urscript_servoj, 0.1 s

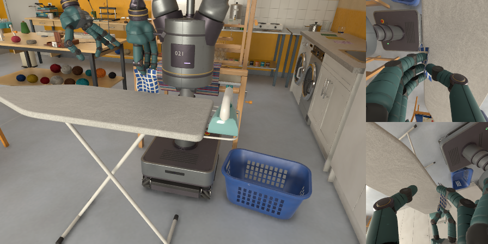R joints 81 29 48 121 -28 36 -166, 471 -435 1045, 13 35 -93, -87 49 6, 60, tips 0 -46 232, 37 164 207, 0 43 235, -37 164 207. L joints -3 57 29 106 -51 53 -111, 532 -104 1009, -15 0 -99, 99 0 -15, 0, tips 0 11 229, 37 -13 234, 0 -18 233, -37 -13 235. Torso joints 246. Camera 1642 345 1340, -87 -19 -46, -23 97 3
servoj([1.4080, 0.5091, 0.8376, 2.1133, -0.4966, 0.6198, -2.8995]) # right
rq_move(179) # right
set_thumb([0.000, -0.046, 0.232]) # right
set_index([0.037, 0.164, 0.207]) # right
set_middle([0.000, 0.043, 0.235]) # right
set_ring([-0.037, 0.164, 0.207]) # right
servoj([-0.0602, 0.9960, 0.5144, 1.8427, -0.8956, 0.9324, -1.9448]) # left
rq_move(255) # left
set_thumb([0.000, 0.011, 0.229]) # left
set_index([0.037, -0.013, 0.234]) # left
set_middle([0.000, -0.018, 0.233]) # left
set_ring([-0.037, -0.013, 0.235]) # left
set_torso([0.246])

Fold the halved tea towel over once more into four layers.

servoj([1.4085, 0.5105, 0.8380, 2.1117, -0.4958, 0.6221, -2.9009]) # right
set_index([0.037, 0.164, 0.206]) # right
servoj([-0.0441, 1.0293, 0.5237, 1.7656, -0.8629, 0.9819, -2.0018]) # left
set_thumb([0.000, -0.001, 0.223]) # left
set_middle([0.000, -0.003, 0.227]) # left
